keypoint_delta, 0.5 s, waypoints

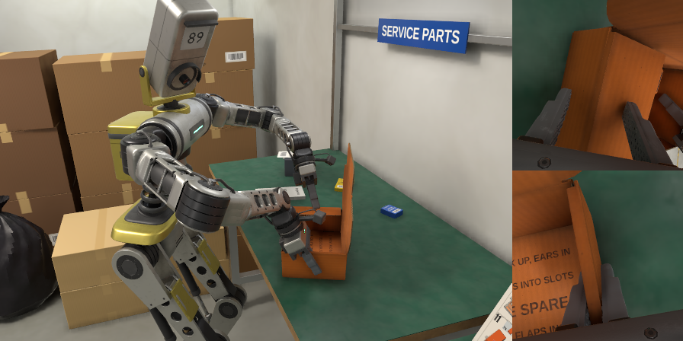R 129 636 917, 48 87 -8, -14 -1 -99, 9. L 159 583 1157, 19 80 -57, -11 -56 -82, 56. Base. Camera 1469, -1 37 93, 100 4 0

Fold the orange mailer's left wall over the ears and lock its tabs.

R499500501500499493503499511 L485508427524566584529500617
